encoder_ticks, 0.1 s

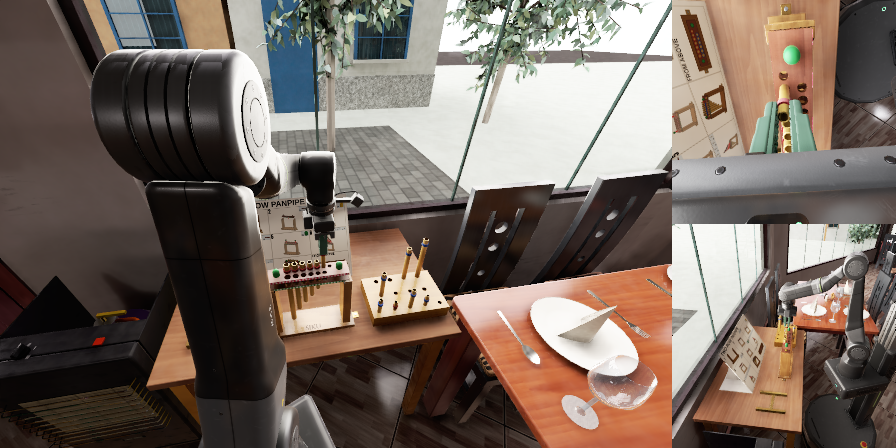R joints 33 22 90 0 68 -102, 386 -288 300, 0 0 -100, -94 35 0, 11. Torso joints 428. Base. Camera -94 -46 766, 70 -41 -59, -51 -86 0
2421,2298,3075,2047,2818,887,11,428,0,0,2048

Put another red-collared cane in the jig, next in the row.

2421,2308,3088,2046,2795,887,7,428,0,0,2048
